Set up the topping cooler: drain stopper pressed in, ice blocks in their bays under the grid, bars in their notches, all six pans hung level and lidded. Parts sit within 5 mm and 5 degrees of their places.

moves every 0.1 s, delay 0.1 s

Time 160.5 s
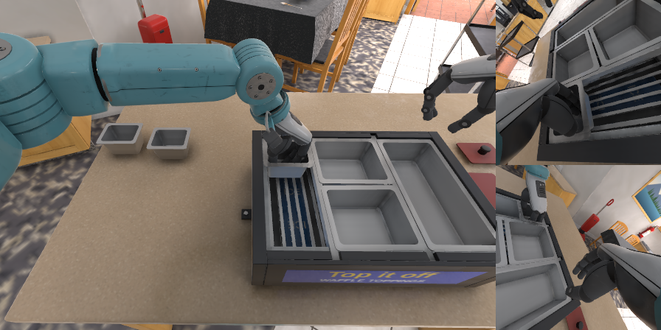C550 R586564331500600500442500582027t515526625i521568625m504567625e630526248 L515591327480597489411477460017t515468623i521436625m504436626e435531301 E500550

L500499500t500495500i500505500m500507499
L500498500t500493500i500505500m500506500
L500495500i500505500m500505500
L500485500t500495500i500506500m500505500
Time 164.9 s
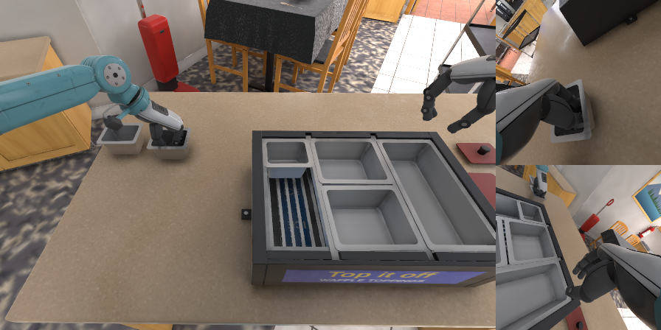C550 R586564332500600500442500582027t515526625i521568625m504567625e630526248 L446607354480597491411478461000t514457624i522448626m504450625e399543290 E500550

Lt500510501i501491501m500491501
Lt500514500i501487500m500489500
Li500488500m500489500
Lt500507500i499493499m500493500
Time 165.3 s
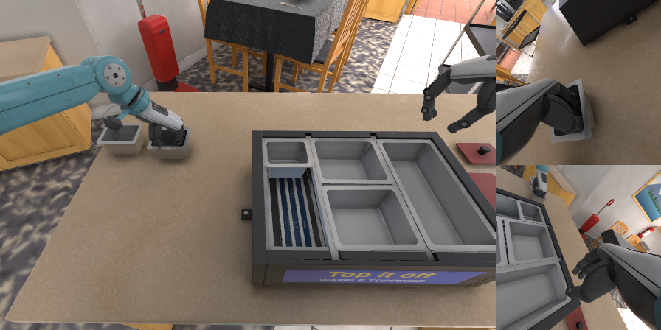C550 R586564332500600500442500582027t515526625i521568625m504567625e630526248 L446607354480597491411478461015t514468624i523437626m504440625e399543290 E500550

hold
Lt501503501i499500500m500496501
Li499500500
Lt501505501m500496500
L501498500m500495500
L501486500t501506501
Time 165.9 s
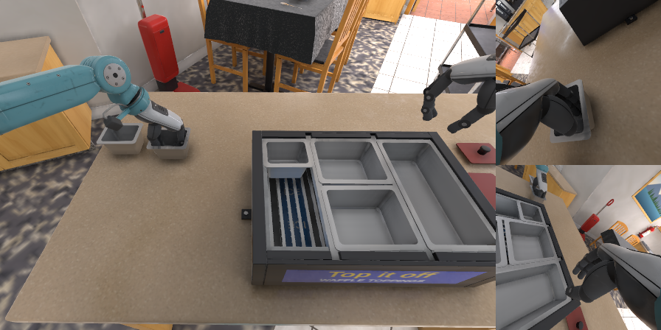C550 R586564332500600500442500582027t515526625i521568625m504567625e630526248 L446607354479597491411478461016t515468624i521436625m504438625e399543290 E500550

L501471499
L503461496t501507502m499494501
L506458493t501508502
L512460489t501509502m499493502e496479499
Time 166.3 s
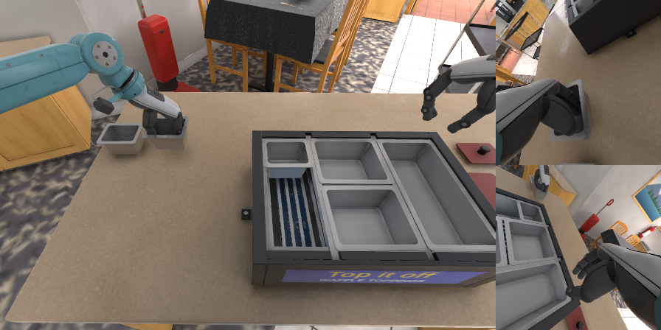C550 R586564332500600500442500582027t515526625i521568625m504567625e630526248 L447592352479598492411478461017t515468624i521436625m504437624e397537289 E500550

L517464484e496479498
L523470478t501510501
L529475472m500494501
L534482467t501511501
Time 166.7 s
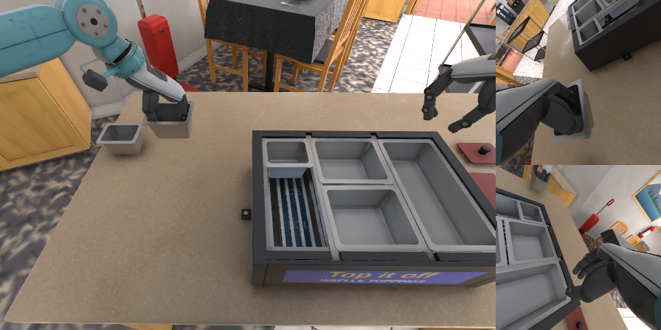C550 R586564331500600500442500582027t515526625i521568625m504567625e630526248 L457579343479597492411478461017t515468624i521436625m504436626e396529288 E500550

L537487465
L538490464t501512501
L538491463e509488504
L538492463t501513501e513487506
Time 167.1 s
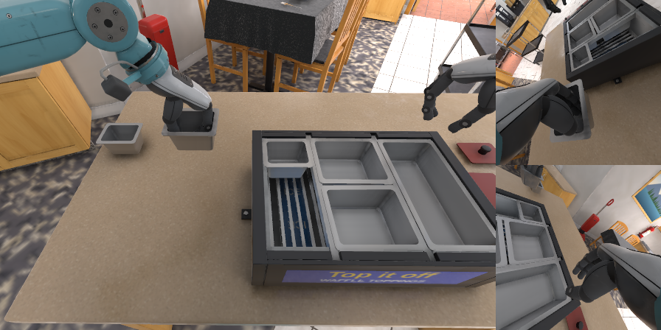C550 R586564331500600500442500582027t515526625i521568625m504567625e630526248 L473574328479597492411478461017t515468624i521436625m504436625e398524289 E500550

L538492463t501514502e515488507
L538492463m500493501
L538491463
L538491463t502514502m499492501
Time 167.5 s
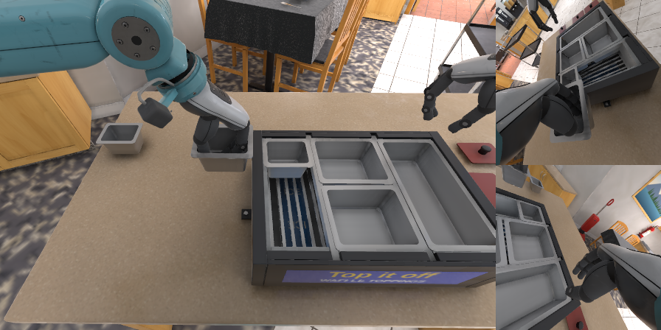C550 R586564331500600500442500582027t515526625i521568625m504567625e630526248 L489571312479597492411478461018t515470624i521436625m504437625e407519293 E500550

L538492463m499491500
L538492463t502514501e534483507
L537492464m499490501
L535497466t501515501m499489502
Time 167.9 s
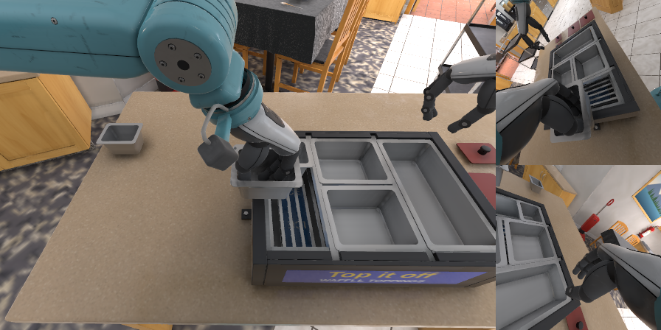C550 R586564332500600500442500582027t515526625i521568625m504567625e630526249 L506568296479597492411478461017t515469624i521436625m504438624e421513297 E500550

L532505469
L521514480m499488502
L509520491t501517502
L502515498
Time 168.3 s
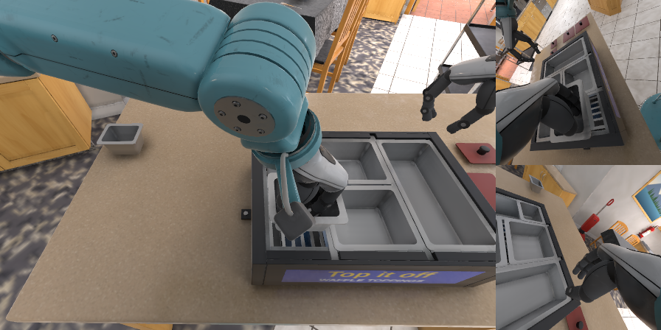C550 R586564332500600500442500582027t515526625i521568625m504567625e630526249 L515572287479597491411477461018t515469624i521436625m504437625e431513298 E500550

L500506500m499488502
L500501500t501518501
Lm499487502
hold
Lt501519501
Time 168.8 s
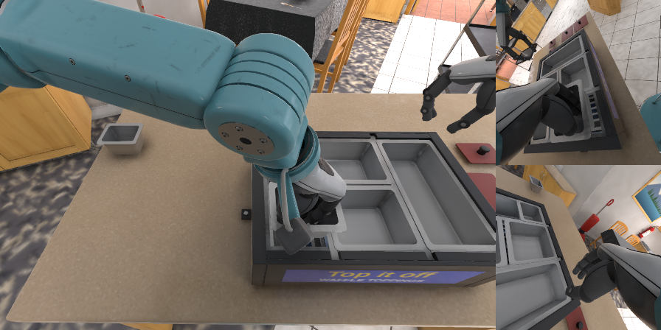C550 R586564332500600500442500582027t515526625i521568625m504567625e630526248 L515575287479597491411478461018t515469624i521436625m504436625e432515299 E500550

Lm500487501
Lt501520501
L500501500t501520502
L499507500500501499500
L499514500m499486502
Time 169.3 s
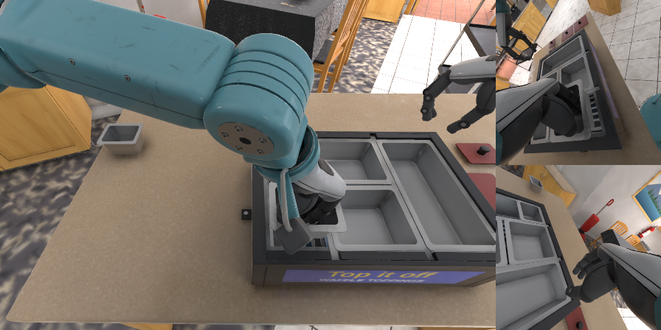C550 R586564332500600500442500582027t515526625i521568625m504567625e630526248 L515575287480598491411478461018t515469623i521436625m505437625e432516299 E500550

L499520500500501499500
L500524500e503510502
L500524500m499486501
L500520500
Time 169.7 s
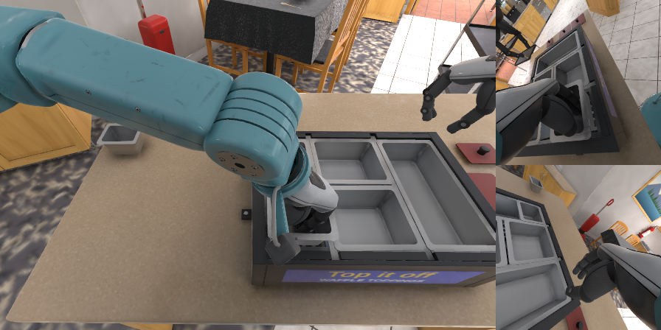C550 R586564332500600500442500582027t515526625i521568625m504567625e630526248 L515584287480598492410479462018t515469624i521436625m504436625e432521300 E500550

L500514500m498485501
L500509499
L500506500
L500505500
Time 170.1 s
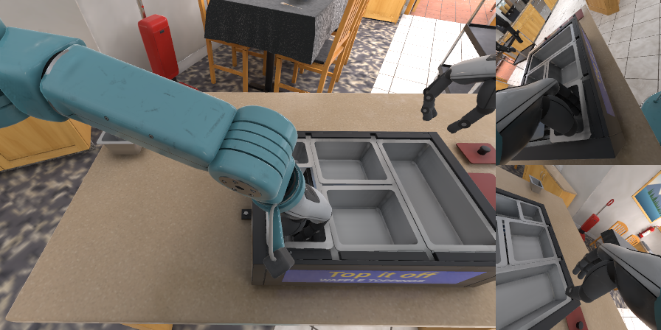C550 R586564332500600500442500582027t515526625i521568625m504567625e630526248 L515590287481598491410479462018t515469624i521436625m504436625e433523300 E500550

L500503500
hold
L500500500t502520502m499485502
L500501500
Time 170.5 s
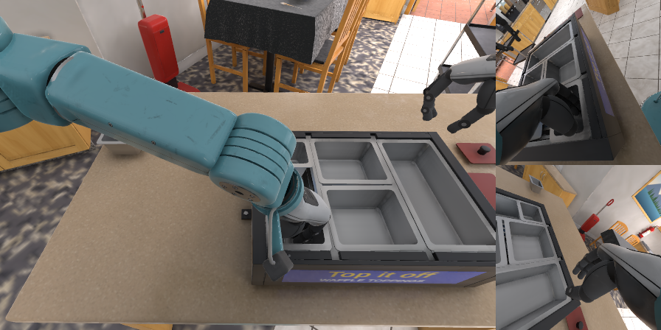C550 R586564332500600500442500582027t515526625i521568625m504567625e630526248 L515591287481598492410479462018t515468624i521436625m504436625e433524301 E500550

hold
Lm499485501
hold
Lt502520501
Lt501508502i500503500m500495501
L500500500t500499501i500505500m500503500
L500499500t500498501m500504500
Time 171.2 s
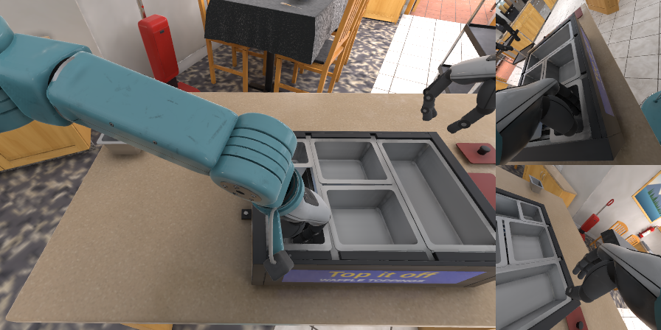C550 R586564332500600500442500582027t515526625i521568625m504567625e630526248 L515591287480598491410478462017t515468624i521437625m504436625e433524301 E500550

Lt500495500i500505500m500505500
L500499500t500494500i500505500m500505500
L500498500t500495500i500505500m500505500
L500495500t500495500i500505500m500505500
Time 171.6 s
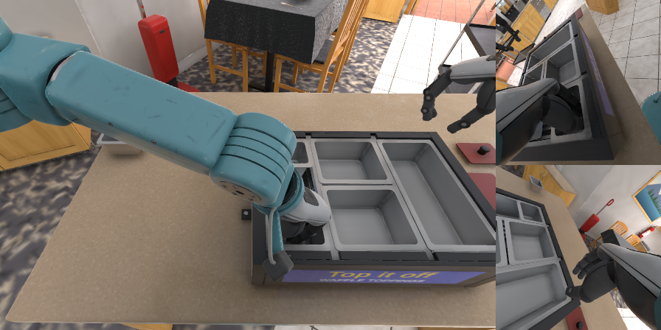C550 R586564332500600500442500582027t515526625i521568625m504567625e630526248 L515591287481598492410479462007t515464625i521443626m504441626e433524301 E500550

L500485500t500495500i500506500m500505500
L500472500t500495500m500506500
L500459500t501491497i500507497m500504498
L498452502t503475489i499518492m501509496
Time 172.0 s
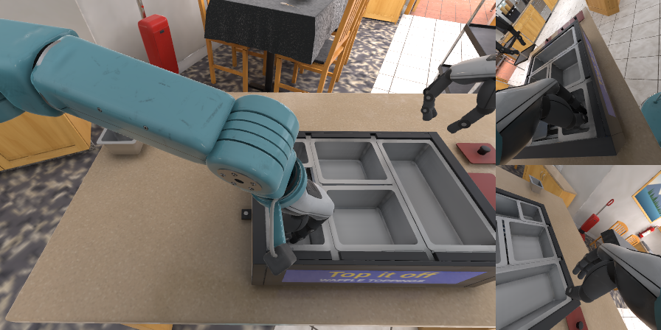C550 R586564332500600500442500582027t515526625i521568625m504567625e630526248 L515582287481598492410479462000t515459625i521448626m504448626e431518299 E500550

L488458509t503472487i498519491m501509495e483476492
L476470517t503479491i499515493m500506497e471486492
L465488524t502488495i501510496m499502499
L459503529t501497498i500504498m499499500
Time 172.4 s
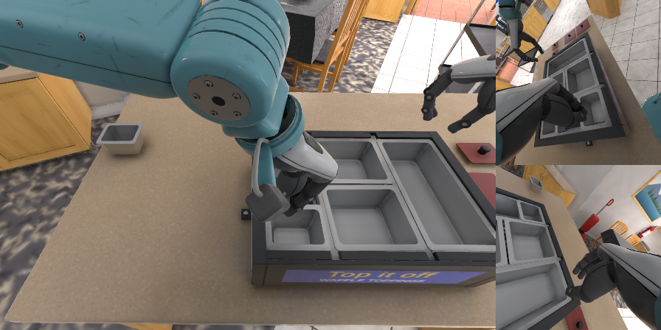C550 R586563331500600500442500582027t515526625i521568625m504567625e630526248 L508566292481598492410479462000t514455624i521449625m504451624e420512296 E500550

L457509530500500501500t501500499i500502499m500498501
L457510530m500499501
L457510530t500498499
L457510531500499501500i500502500e468511485
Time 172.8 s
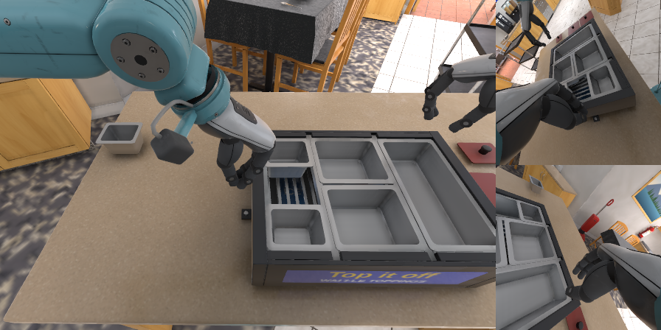C550 R586563331500600500442500582027t515526625i521568625m504567625e630526248 L489569304481598492410479462000t514458623i522449625m504449625e403519291 E500550

L457510531e471509484
L457510530e475511485
L457511530e478512486
L457510531e480511486
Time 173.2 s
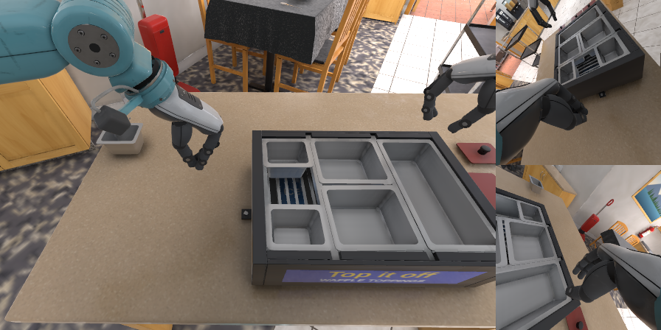C550 R586564331500600500442500582027t515526625i521568625m504567625e630526248 L471574318480598491410478461000t514458623i522449626m504449625e391524284 E500550

L457509531i499502499e486508489
L457509531
L457510530500499501500i499502499
L457510530t501497499
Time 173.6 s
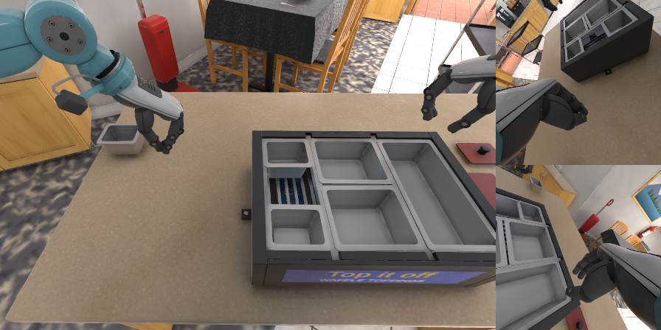C550 R586564332500600500442500582027t515526625i521568625m504567625e630526248 L454578330480598491410478461000t514458623i522449626m504449625e387527281 E500550

L458510530
L457510531
L457509531
L457510530
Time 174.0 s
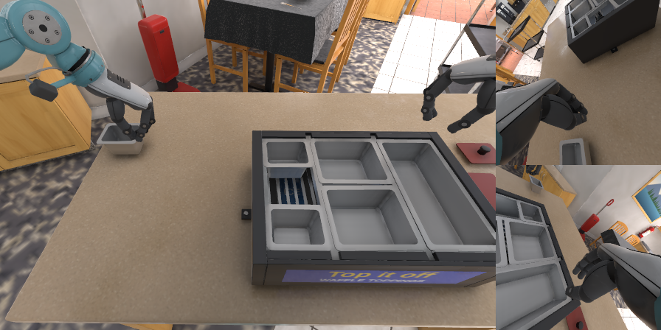C550 R586564332500600500442500582027t515526625i521568625m504567625e630526248 L436582343480598491411478461000t514458623i522448626m504449625e385531280 E500550

L458510530e511503510
L460511529
L471514522
L484519512500499501500
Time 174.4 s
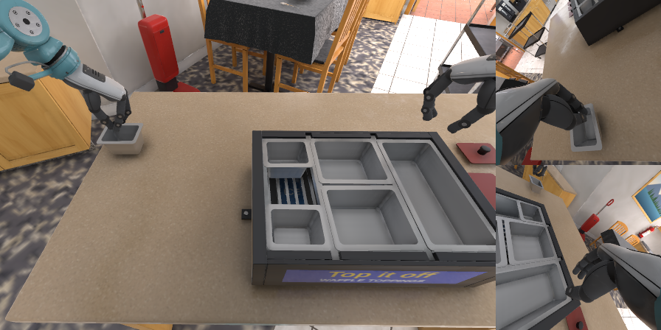C550 R586564332500600500442500582027t515526625i521568625m504567625e630526248 L416587356480598491411478461000t514458623i522448626m504449625e392535285 E500550

L493513505
L498505502
hold
hold
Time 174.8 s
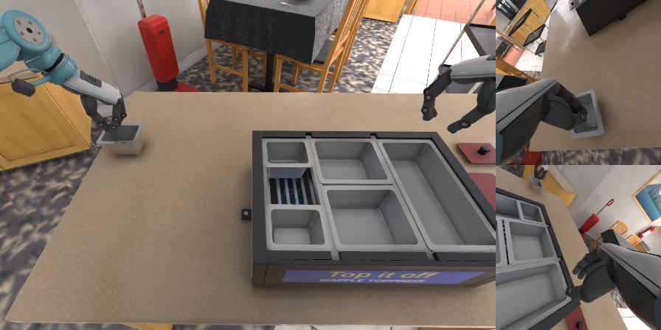C550 R586564332500600500442500582027t515526625i521568625m504567625e630526248 L413592359480597490411478460000t514457623i522448626m504449625e393536287 E500550

hold
L500505500
L500510500
L500515500
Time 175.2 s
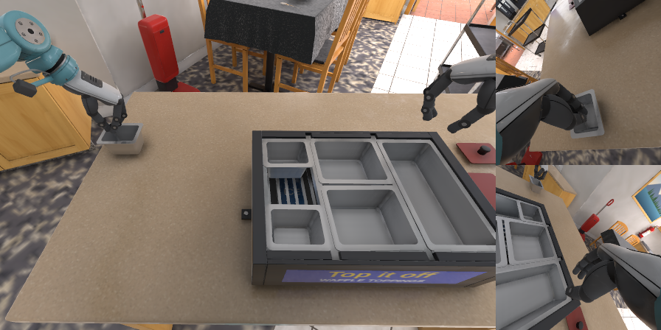C550 R586564332500600500442500582027t515526625i521568625m504567625e630526248 L413593359480597491411477460000t514457623i522448626m504449625e393537287 E500550

L500517500
L501519500
L501520500
L500520500
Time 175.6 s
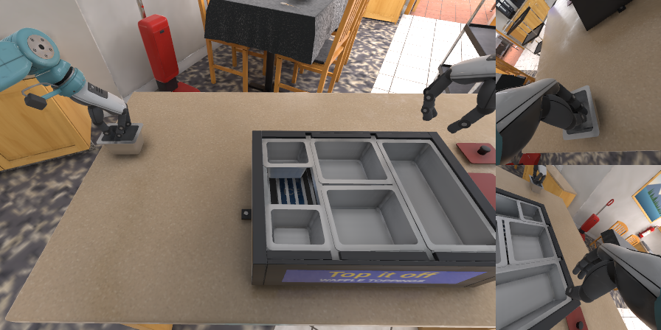C550 R586564332500600500442500582027t515526625i521568625m504567625e630526248 L413600359480597491411477460000t514457623i522448626m504449625e394540287 E500550

L500517500
L500510500
L500503500
hold
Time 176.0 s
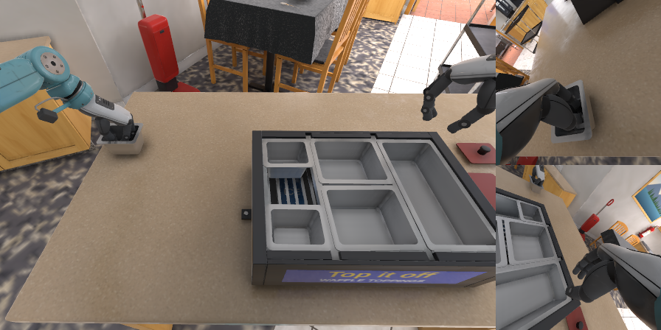C550 R586564332500600500442500582027t515526625i521568625m504567625e630526248 L413607359480597491411477460000t514457623i522448626m504449625e395544287 E500550

hold
L500501500
Lt501502500i500499500m500497500
Lt501509501i501490501m500491500
L500500500t500514501i501486501m501487500
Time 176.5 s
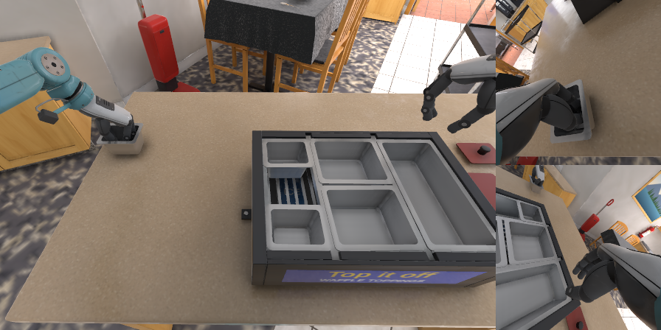C550 R586564332500600500442500582027t515526625i521568625m504567625e630526248 L413607359480597491411477460000t514460623i522446626m504446625e395544287 E500550

Li500488500
Lt500507500m500493500
Li499498499
Lm500496501
